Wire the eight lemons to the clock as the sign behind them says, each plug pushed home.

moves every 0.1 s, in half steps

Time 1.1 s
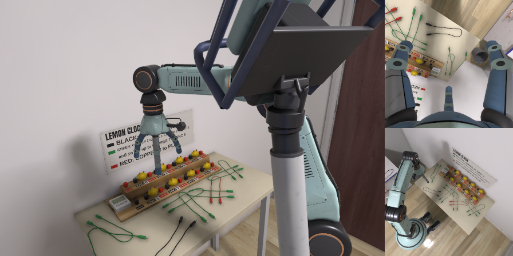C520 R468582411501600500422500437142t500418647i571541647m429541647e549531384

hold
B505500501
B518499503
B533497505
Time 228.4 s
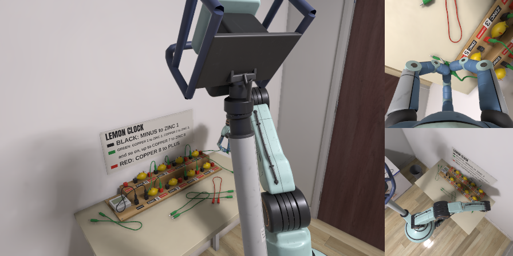C520 R541638525490598485433504574004t500493626i511504633m488502633e550550452

R515602474461498444500
R506608483466498446500
R499598492475496457500
R496584498484496468500
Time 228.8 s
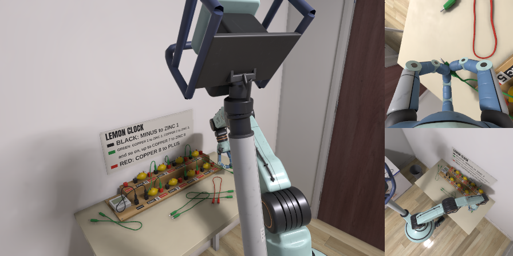C520 R545657521523590463441543568004t500493626i511504633m488502633e541569466

R498564500492498481500
R500546500
R500524498500498498500
hold
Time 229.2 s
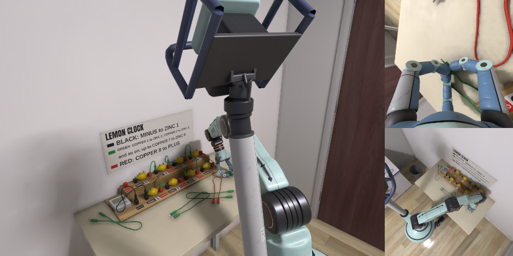C520 R545669520535584459445554564004t500493626i511504633m488502633e538578470

hold
hold
hold
R500510500
R500520500
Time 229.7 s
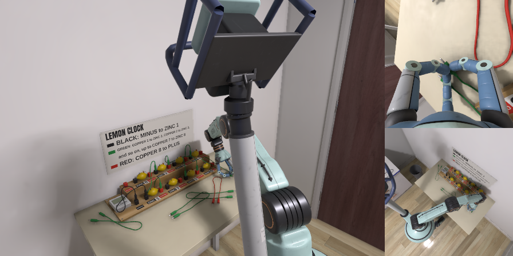C520 R545669520535584459445554564004t500493626i511504633m488502633e538578470

R500522502
R500516502
R500510500
hold
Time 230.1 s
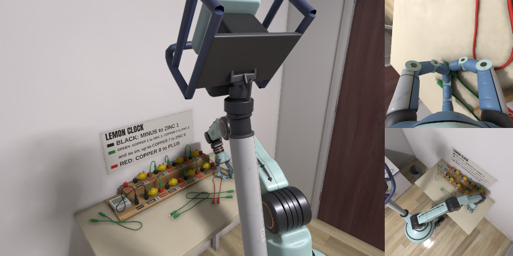C520 R545672521535584459445554564004t500493626i511503633m488502633e538579471

hold
hold
Rt500500501i493498495m507498495
Rt500501500i501500500m501500500
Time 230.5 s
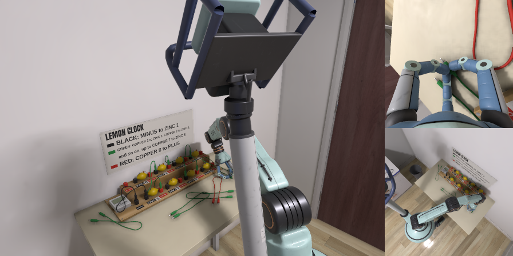C520 R545672521534585459445553564004t500492626i511503633m488501633e538579471

Rt500498500i502501500m498501500
Rt500496501i504503500m496503500
R500508498t500488504i510508500m490508500
Rt500484506i511510501m490510500
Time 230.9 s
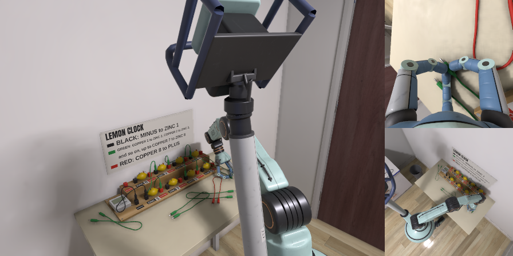C520 R545673521535585459445553564014t500485628i514503630m484503631e538579471

Rt500483507i511511502m490510501
Rt500494503i509511503m492510501
Rt500501501i508510504m495509502
Ri506510504m496509503
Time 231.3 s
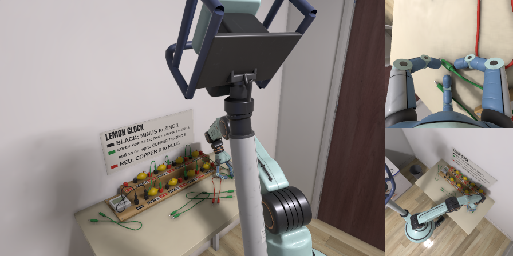C520 R545672520535585460445553564031t500476633i521508630m478509630e538579471

Rt500503500i505510504m498508503
Ri504510504m499509503
Ri503510505m500509504
Ri503511505
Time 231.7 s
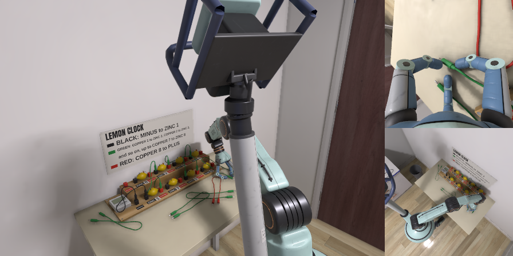C520 R545672520535585460445553564030t500478633i521510631m478510631e538579471

Ri502511505m501509504
Rm501509504
Ri501511505
Rm502509504
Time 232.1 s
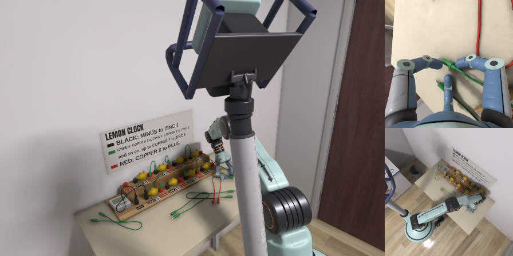C520 R545672521535585460445553564030t500478633i521510632m479511632e538579471

hold
R500514498498498498500i500512504m502509504
R501514492498488498500m502509503
R503512488498480500500i499512504m502509503
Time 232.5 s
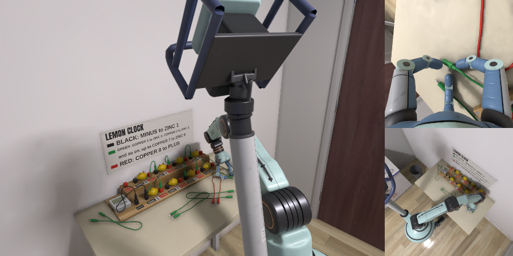C520 R545671520537585462441553561029t500478633i519513632m480512633e538577470

R504512483498476500500i500510504m502508503
R504512483498480498500m502507502
R503518488498488498500m501505502
R503522494i506503505
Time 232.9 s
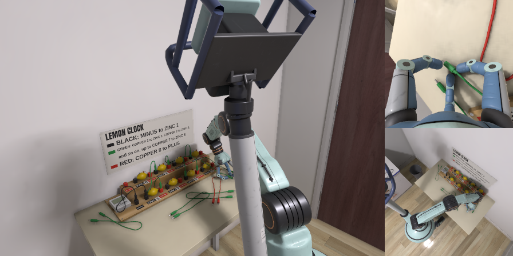C520 R545671518541585467434552555029t500478633i514517631m482514634e536573467

Ri508502506m501504502
R503520494496500496500m500504502
Ri509503506m500503502
Ri509503506m499503502
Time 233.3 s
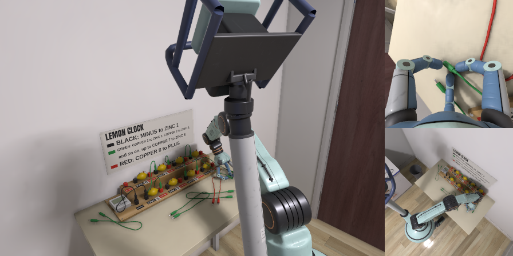C520 R545671519541585467435552555027t500478633i515514631m483513633e536573467

Ri509505506
R503512494i509504506m498503502
R503500494i510504507
R505494491498498498500i511503507m497502503
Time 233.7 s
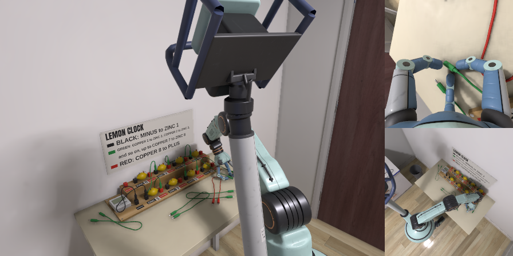C520 R545671518541585466435553554028t500478633i518513634m482514633e536573467

R507496491498494498500m497501502
R507504493498492498500i506502502m499497499
R506518495500494498500i503501500
R504524498i502500500m501497498
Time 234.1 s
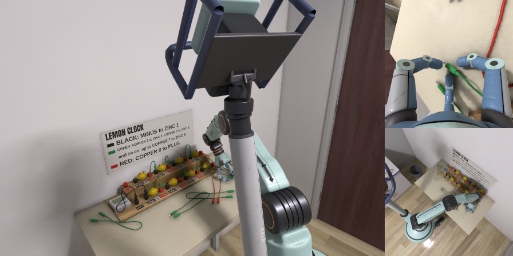C520 R546671517543585468433553551031t500478633i523511635m480513634e536572466

R504520498i501502501
R504516498
Ri501505503
hold
Rt500504500i495503502m504500502
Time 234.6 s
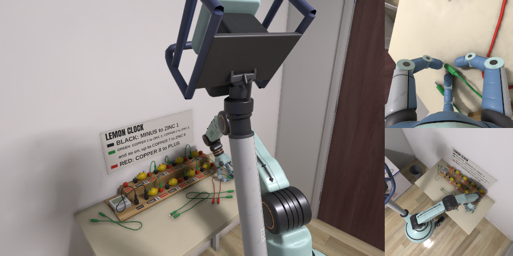C520 R546672517543585468433553551028t500478633i523507632m481509631e536572466

Rt500505500i494502501m504500501
Ri494502501m504500501
Rt500504500i494502501m504500501
Rt500504500i494502501m504500501
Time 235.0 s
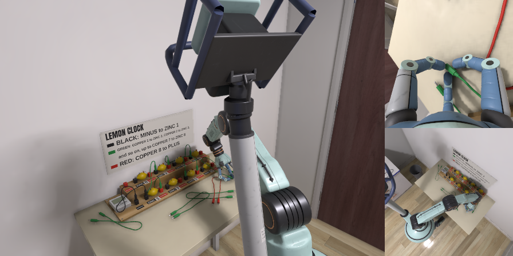C520 R546672517543585468433553551019t500483633i518505632m485507632e536572466

Rt500504500i494502501m504500501
Rt500504500i494502501m504500501
R504510498498500498500t500499500i494501501m505500501
Ri497502500m505499500
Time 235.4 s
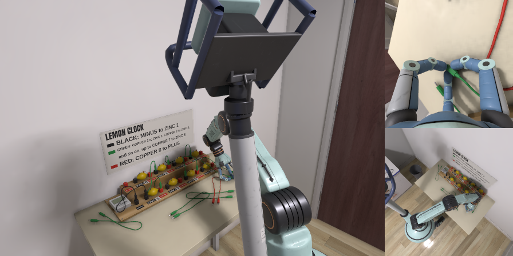C520 R547672517543585468432553551011t500486633i514504633m489504633e536572466

Rt500502499i497502499m502501499
Rt500506496i492500495m507499495
Rt500510494i488497492m511497492
Rt500510494i487496492m512495491
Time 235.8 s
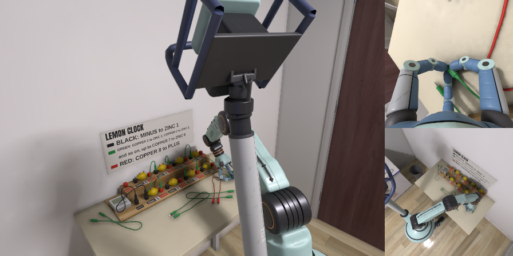C520 R547672517543585468433553551008t500488632i512503631m489504631e536572466

Ri488497493
Rm511496492
Ri489498494
hold
Rt500505497i493498497m507497496
Rt500501499i499500499m501499499
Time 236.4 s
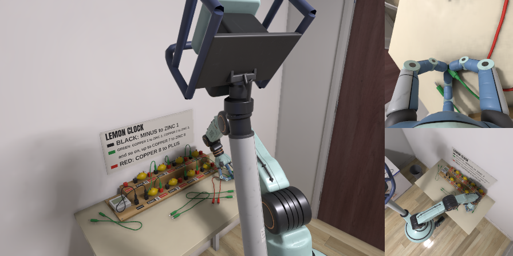C520 R547672517543584468433554551008t500488632i512503631m489504631e536572466

Rt500498500i501501500m498501500
Rt500496500i503502500m497502500
Rt500492500i507505500m493506500
Rt500490501i508508502m491508502
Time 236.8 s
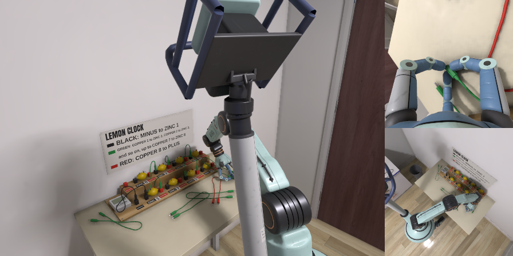C520 R547673517543584468433554551015t500482632i514503629m487504629e536572466

Rt500493501i510510504m490510503
Rt500498501i509510505m491510504
Ri508510504m493510503
Rt500501500i507510504m494510503
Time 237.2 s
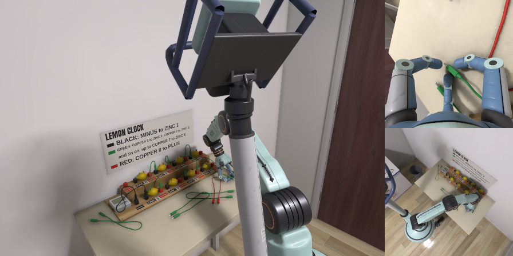C520 R547672517543585468433553551027t500478633i520507631m481508631e536572466

Ri506511504m495509504
Rm495509504
R498512500i505511505
Ri504511505m496509505
Ri503512505m497509505
R498510500
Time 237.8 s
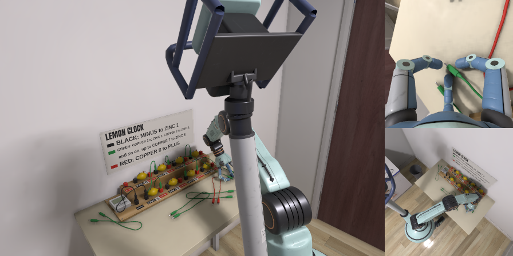C520 R547672517543585468433553551030t500478633i521510631m479511632e536572466

R498502500i503512505
R496498502500496498500i503512505m498509505
R491502505500484498500
R489508505498480498500i502508503m499505503
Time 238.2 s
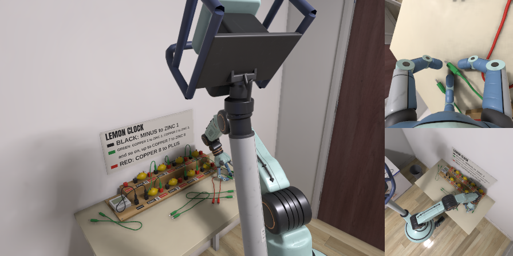C520 R546670517545584471429554546034t500478633i521516634m479515635e536571465

R492516503498488500500i502506503m500503502
R496520500i502505502m500503501
Ri502505503m501504501
Ri502506503m501504501
R500516498m502505501
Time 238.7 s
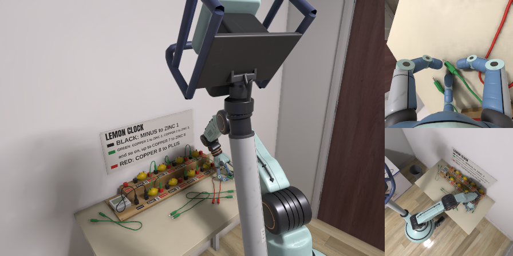C520 R545671518546585473428553544030t500478633i521512633m479511634e535571465

Ri501506503
Rt500504500i496500502m506499500
Ri496498501m506498500
Rt500504500i496498501m506498500
Rt500504500i496499501m505498500
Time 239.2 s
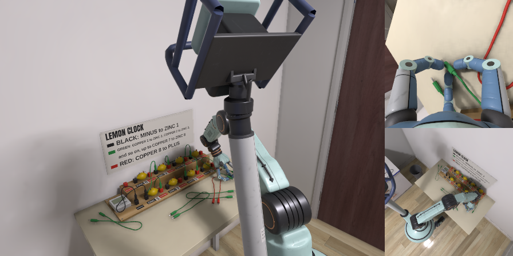C520 R545672518545585473427553544021t500481633i517508632m484508632e535571465

Ri496500501m505499500
Rt500504500i495500501m505499501
Rt500498499i495500500m505498500
Rt500498500i499502500m505498500
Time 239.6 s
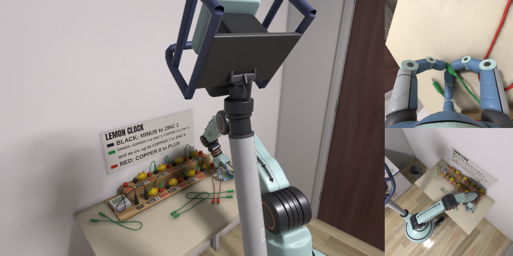C520 R545672518546585472428553544013t500484633i514506633m489506633e535571465

Rt500503498i496500498m504499497
Rt500505498i494499497m505499496
Rt500506497i493499496m505498495
Rm506498496
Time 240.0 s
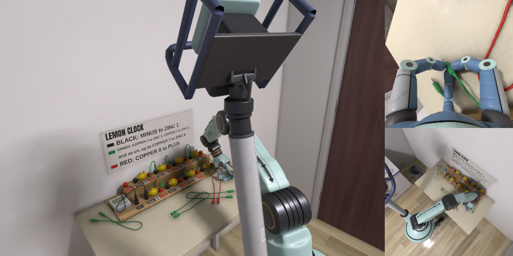C520 R545672518546585472428553544011t500484631i513505631m490504632e535571465

Rt500505498i492498496m507497495
Rt500505498
Rt500505498i491497495m508497494
hold
Rt500506498i490496494m510496493
R500502500
R500486502t500507498i488496493m511495493
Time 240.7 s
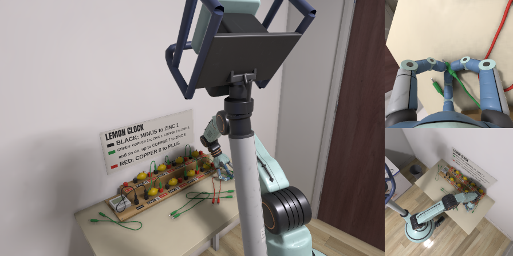C520 R545672518546584472428554543010t500486630i513505631m491504631e535571465

R496466504502500502500i488495492m512495492
R493444507507502507500t500505498i488495492
R488430516514504517500m513496490
R479418529522506530500i488496492
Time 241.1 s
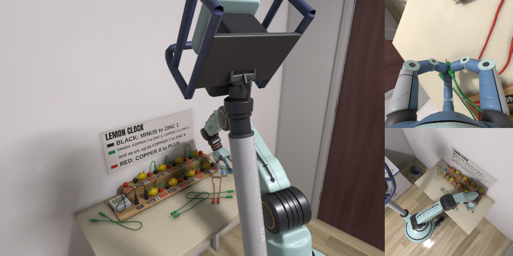C520 R544663519543587475426549546007t500489630i512505631m490503632e537564461

R471412542529506543500t500503498
R464414553536506550500
R458420557538508552500i487496492
R455424562540508554500
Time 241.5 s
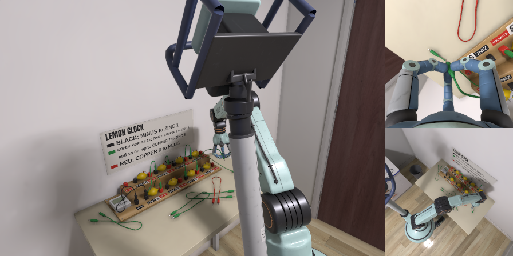C520 R535644531506600499419506558007t500489630i512505631m490503632e544551452

R451430566542508551500t500503499m514497491
R446438573544510549500m514497490
R442452577541512544500
R437468582539512540500i487496491m514497490
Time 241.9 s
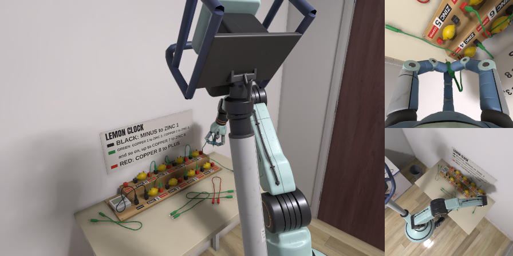C520 R522630547473592530429460558007t500489630i512505631m490504632e547546447

R437488584532510535500
R439516580526510529500m514498490
R446542569519510522500
R463562545510510515500t500502499
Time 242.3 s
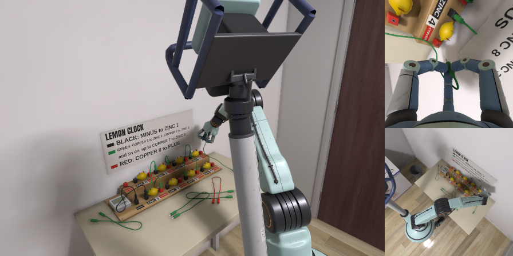C520 R509631564458577548444436553007t500489630i512506631m491504632e545552453

R479566525503508510500
R487560514i486496491m514498490
R493542507500502502500
R496522502
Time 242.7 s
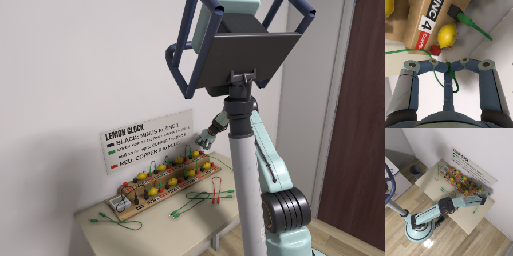C520 R506643568457574551449433555007t500489630i512506631m491504632e543559459

hold
Rm514499490
Rt500502500
hold
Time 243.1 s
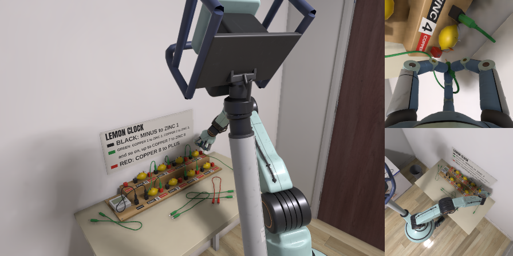C520 R505644568457574551450433555007t500489630i512506631m491504632e543559459

Rt500501500i486497491
R500502500498500498500
R500504500491498491500m515499490
R498506502484496484500i486496490
